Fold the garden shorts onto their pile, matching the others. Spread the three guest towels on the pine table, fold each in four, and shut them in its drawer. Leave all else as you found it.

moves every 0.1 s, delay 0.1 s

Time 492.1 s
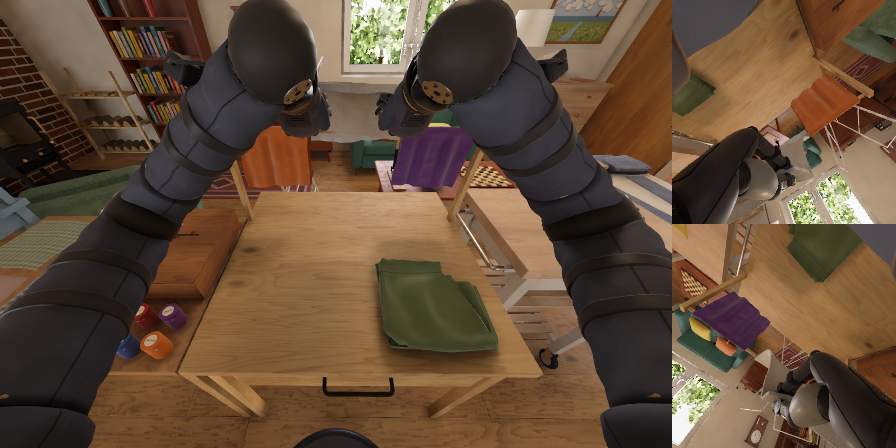C541 R534520361502482598500598518000t516537625i521549625m507548626r488547622l473549609e591551309 L486520361502482598500402482000t516460625i521448626m506452626r488451623l472450609e430554315 E500541

B458500500
B472500500
B487500500
hold
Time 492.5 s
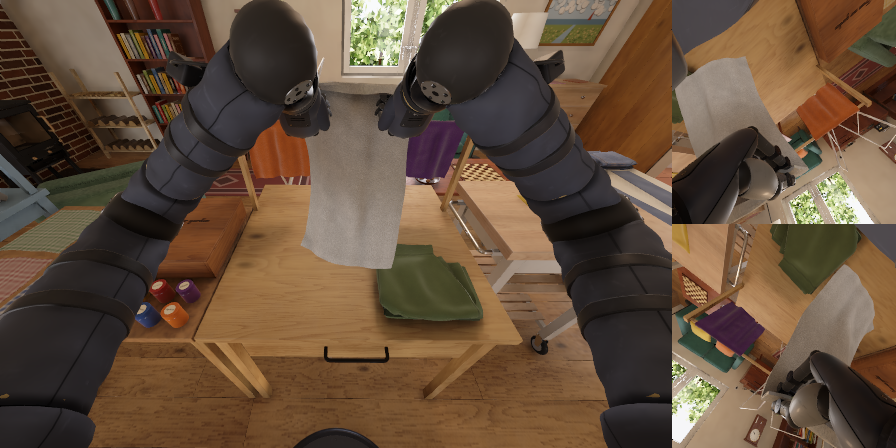C541 R534521361502483598500598517000t516537625i521549625m507548626r488547622l473549609e591551308 L486521362501482598500402482000t516460625i521448626m506452626r488451623l472450609e430554315 E500541

hold
hold
hold
hold
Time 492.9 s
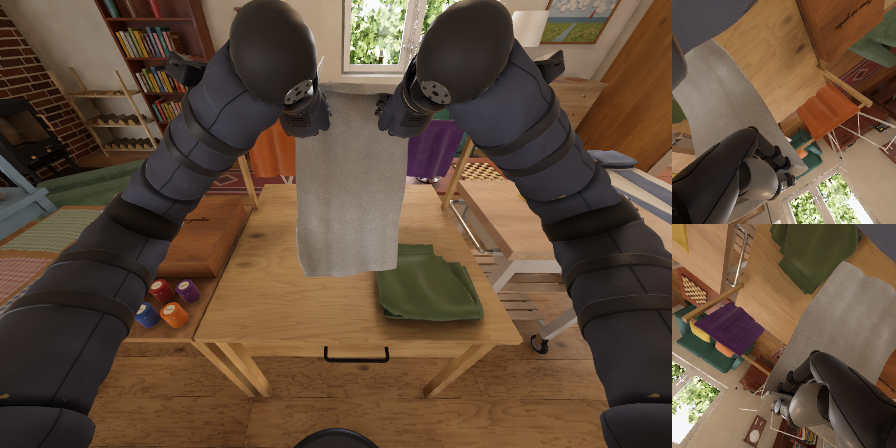C542 R534521361502483599500599517000t516537625i521549625m507548626r488547622l473549609e591551307 L486521362501483598500401483000t516460625i521448626m506452626r488451623l472450609e430554313 E500541

hold
hold
hold
hold
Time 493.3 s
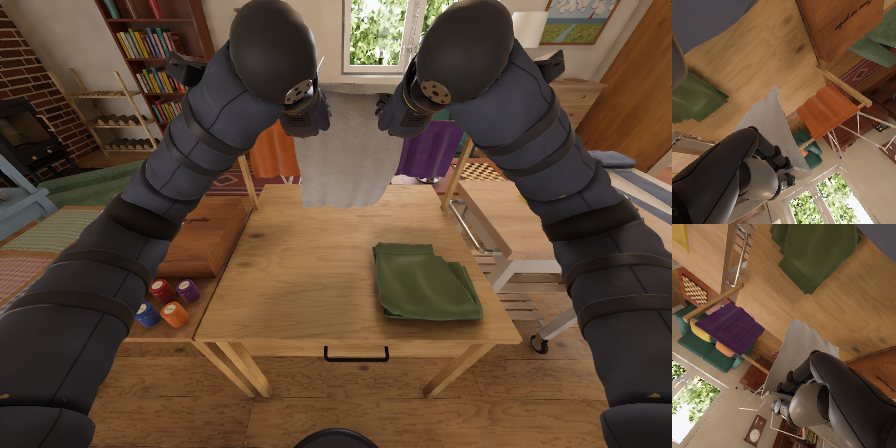C542 R534521361502483599500599517000t516537625i521549625m507548626r488547622l473549609e591551307 L486521362501483598500402483000t516460625i521448626m506452626r488451623l472450609e430554314 E500541

hold
hold
hold
hold
